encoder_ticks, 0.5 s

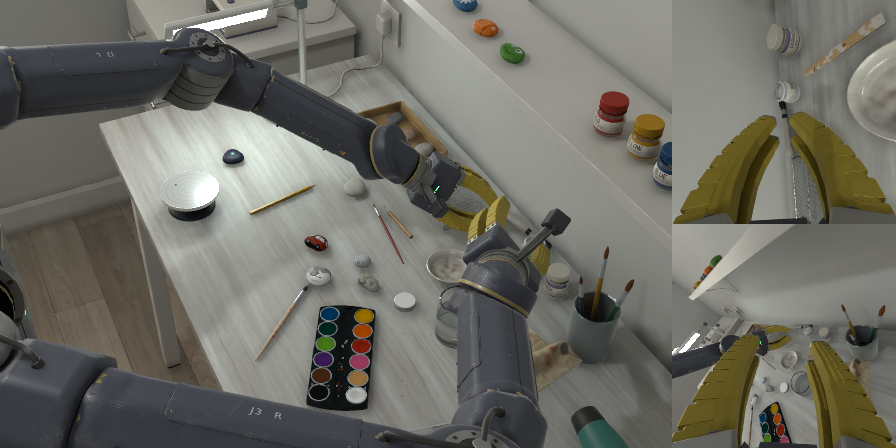R joints 84 40 -103 97 20 -12 -66, 741 -67 289, 62 70 -36, 40 -67 -63, 63. L joints 72 22 -112 48 -14 3 -143, 884 178 70, 73 -41 -55, -61 -3 -79, 16. Camera 128 -846 1168, 30 68 -67, 91 -41 -1
2999,2501,872,3153,2279,1907,1298,63,2865,2302,778,2590,1886,2083,418,16

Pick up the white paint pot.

2999,2501,872,3153,2280,1907,1298,62,2783,2322,963,2676,1999,1912,569,50
